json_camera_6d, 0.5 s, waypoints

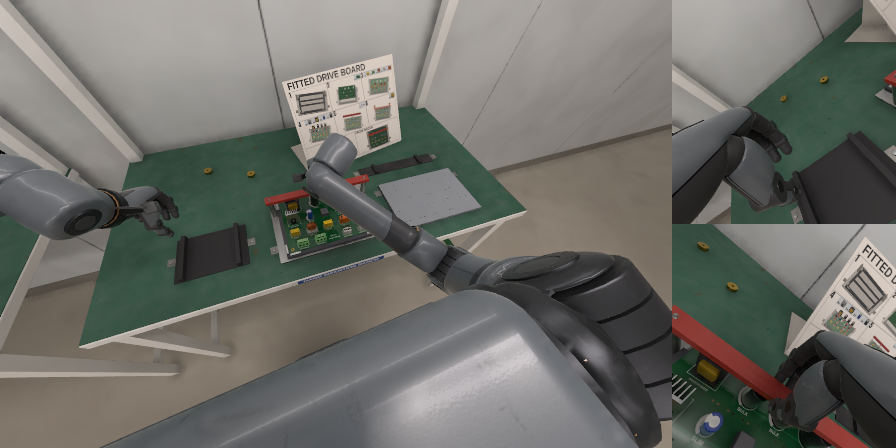R -53 -112 680, -1 56 83, -33 -78 52, 18, tips 17 28 123, 25 63 125, 6 63 125, -14 43 56. L -387 -3 518, 0 55 83, 31 79 -53, 35, tips 17 -21 124, 26 -72 125, 6 -72 125, -13 -40 66. Base. Head -21 56. Camera 579, 0 -56 -83
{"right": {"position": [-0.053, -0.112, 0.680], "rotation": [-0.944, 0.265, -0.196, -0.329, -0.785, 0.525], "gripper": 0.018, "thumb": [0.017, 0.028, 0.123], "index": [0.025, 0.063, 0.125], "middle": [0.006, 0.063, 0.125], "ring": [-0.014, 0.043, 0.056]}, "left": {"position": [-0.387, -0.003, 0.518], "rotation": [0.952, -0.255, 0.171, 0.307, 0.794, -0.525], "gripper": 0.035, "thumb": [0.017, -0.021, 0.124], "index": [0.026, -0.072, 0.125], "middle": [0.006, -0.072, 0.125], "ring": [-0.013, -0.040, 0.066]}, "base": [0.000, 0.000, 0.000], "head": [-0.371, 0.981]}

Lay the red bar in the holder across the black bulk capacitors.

{"right": {"position": [-0.052, -0.110, 0.684], "rotation": [-0.944, 0.265, -0.195, -0.328, -0.785, 0.525], "gripper": 0.024, "thumb": [0.017, 0.025, 0.124], "index": [0.025, 0.066, 0.125], "middle": [0.006, 0.066, 0.125], "ring": [-0.013, 0.043, 0.056]}, "left": {"position": [-0.387, -0.003, 0.518], "rotation": [0.952, -0.255, 0.171, 0.307, 0.794, -0.525], "gripper": 0.035, "thumb": [0.017, -0.022, 0.124], "index": [0.026, -0.072, 0.125], "middle": [0.006, -0.071, 0.125], "ring": [-0.013, -0.040, 0.066]}, "base": [0.000, 0.000, 0.000], "head": [-0.370, 0.981]}
